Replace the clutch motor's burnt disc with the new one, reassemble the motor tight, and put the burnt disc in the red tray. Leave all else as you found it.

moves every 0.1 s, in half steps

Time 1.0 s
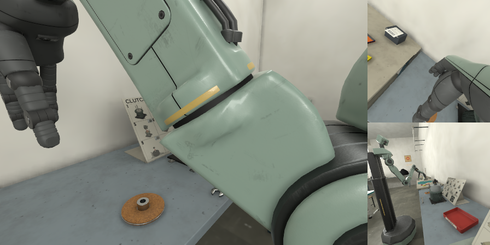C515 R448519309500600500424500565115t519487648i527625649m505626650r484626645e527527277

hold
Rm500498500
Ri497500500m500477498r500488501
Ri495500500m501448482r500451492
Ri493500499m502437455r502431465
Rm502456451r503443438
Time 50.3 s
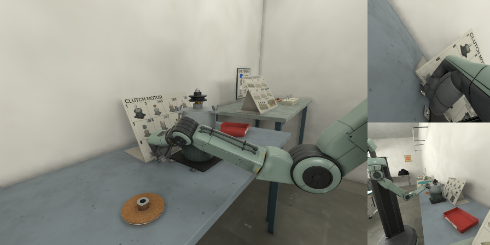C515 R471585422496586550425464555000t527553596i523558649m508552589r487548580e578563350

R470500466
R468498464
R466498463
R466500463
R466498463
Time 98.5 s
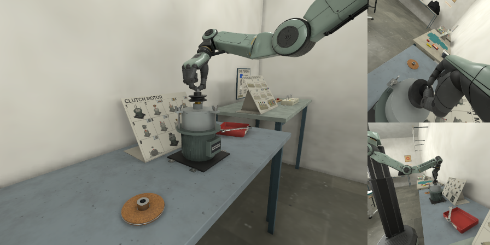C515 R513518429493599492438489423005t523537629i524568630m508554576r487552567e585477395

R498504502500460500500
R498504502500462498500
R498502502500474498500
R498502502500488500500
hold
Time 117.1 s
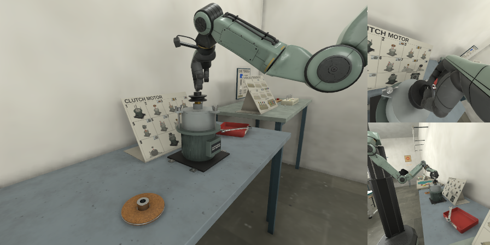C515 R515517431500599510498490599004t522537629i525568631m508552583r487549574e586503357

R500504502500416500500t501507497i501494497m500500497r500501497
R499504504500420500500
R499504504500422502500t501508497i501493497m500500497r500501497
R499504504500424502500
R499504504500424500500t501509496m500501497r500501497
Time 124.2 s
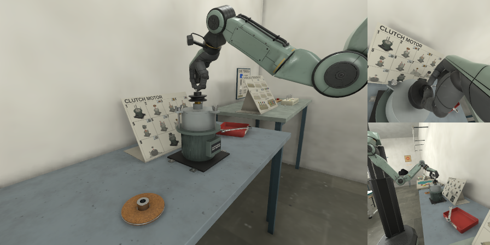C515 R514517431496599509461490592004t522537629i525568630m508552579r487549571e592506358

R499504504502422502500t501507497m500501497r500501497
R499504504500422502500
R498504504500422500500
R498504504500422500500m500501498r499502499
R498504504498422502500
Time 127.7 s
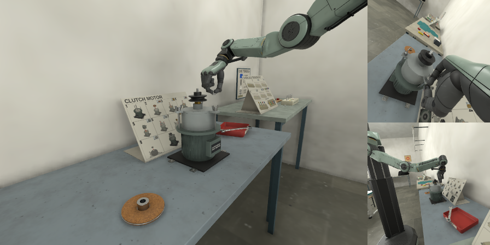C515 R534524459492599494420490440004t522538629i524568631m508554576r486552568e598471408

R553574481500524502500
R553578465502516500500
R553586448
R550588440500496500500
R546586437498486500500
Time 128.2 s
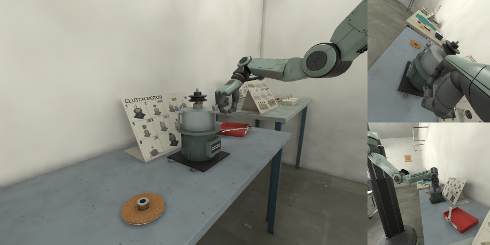C515 R550548446491599495415489448004t522538629i524568631m508554576r486552568e611496392

R543584435500476500500
R541584433500470500500
R537584432500468498500
R537586434498470498500
R532582442498476500500
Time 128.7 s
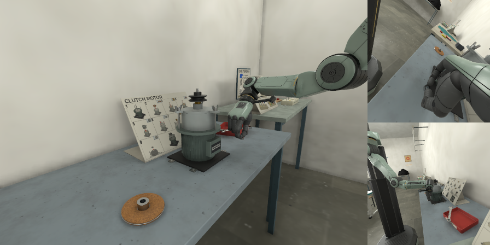C515 R561572428492599492432489427004t522538629i524568631m508554576r486552568e615505381

R528576453500484500500
R520562470500492500500
R512546483
R507532495
R502522498
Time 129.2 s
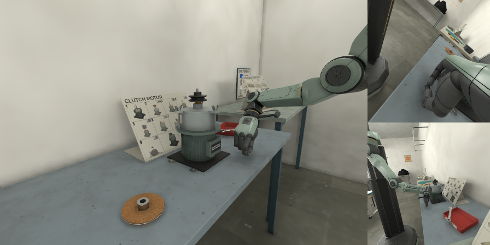C515 R565587422493599492437489424004t522538629i524568631m508554576r486552568e617507378

R500516500
R500512502
R500506500
R500502500
hold
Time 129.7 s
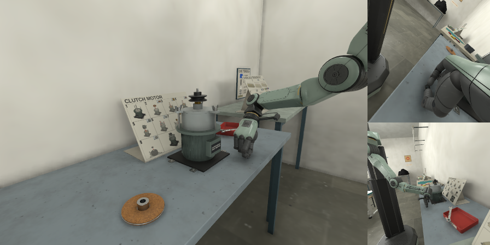C515 R565589422493599492436489424004t522538629i524568631m508554576r486552568e616506379

hold
hold
hold
R502498500
hold
hold
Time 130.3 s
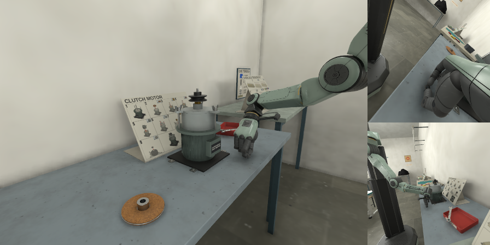C515 R565589422493599492436489424004t522538629i524568631m508554576r486552568e616506379

hold
Rt501503498i501497498
R500500500t500501500i500499500
Rt500499500i500501500
hold
Rt500498500i500502500
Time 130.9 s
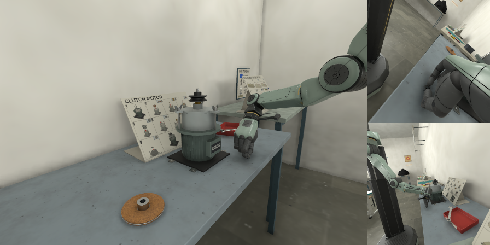C515 R565589422493599492436489424006t522537629i524569631m508554576r486552568e616506379

Rt500497500i499506500m500499505r500498504
Rt500494501i499509500m500498509r500499506
Rt500492501i498511499m500498509r501499506
Rt500490501i499511500m500500507r501499506
Rt499490502i498511500m500500505r500498505
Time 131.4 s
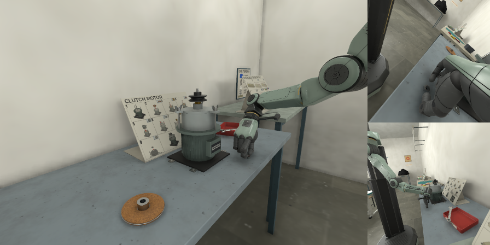C515 R565589422493599492436489424023t522526630i523584630m508552587r487549576e616506379

Rt500494500i499507500r500499504
Rt500498498
R500502500t501501498
Rt500501499m500501501r500500501
hold
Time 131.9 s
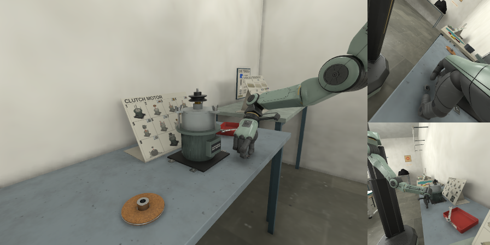C515 R565589422493599492436489424029t522523629i522589630m508552589r487549580e616506379

R500498498
R500492498
R500480500
R500468500500502500500
R500456500500506500500
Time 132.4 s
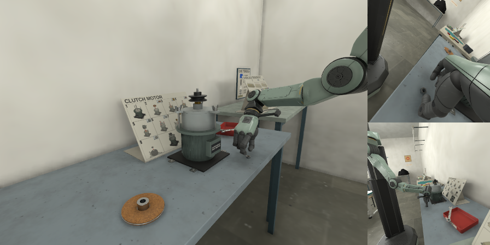C515 R565583422493599492435489424029t522523629i522589630m508553590r487549580e617508377

R498442500500512500500
R496420501500518500500
R494402501498522500500
R488388502498524500500
R480382501498526500500
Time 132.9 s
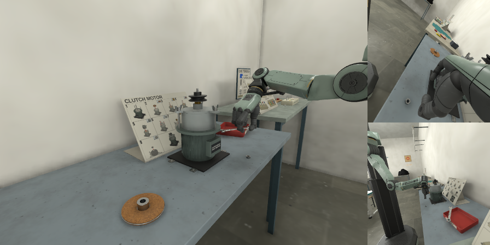C515 R563561422491599494424490436029t522523629i522589630m508553590r487549580e621512370

R469380504498528500500
R463380505498528500500
R453382508498528500500
R442388511498528500500
R430396513500526502500
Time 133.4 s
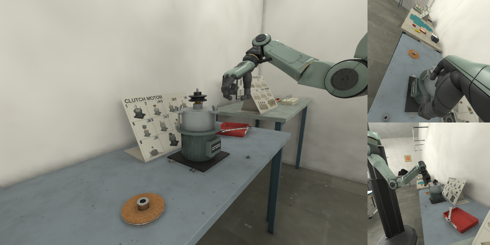C515 R550525424491600496408490461029t522523629i522589630m508553590r487549580e616509373

R416404513500526502500
R403420516498528500500
R395440517500528502500
R391472518502526502500
R397502517502524502500
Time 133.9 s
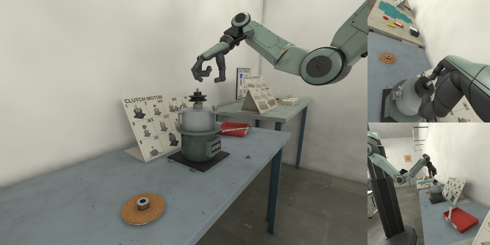C515 R522510429490600498402490486029t522523629i522589630m508553590r487549580e602501380

R426528513502520502500
R459542507502516502500
R483540504502510502500
R498532502502506502500
R502528500
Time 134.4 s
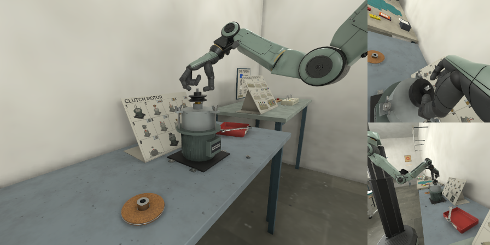C515 R514519431490599499401490496029t522523629i522589630m508553590r487549580e598501377

R500522500
R500510500
hold
hold
Rt500499500
R500502500t500503500i500496500
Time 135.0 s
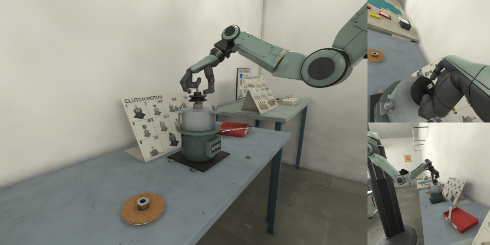C515 R514521431489599500401489496029t522523629i522589630m508553590r487549580e599502376

Rt501504500i501495500
R500500500i501495500
Rt500504500i500495500
Ri501495500
Rt500503500i501495500
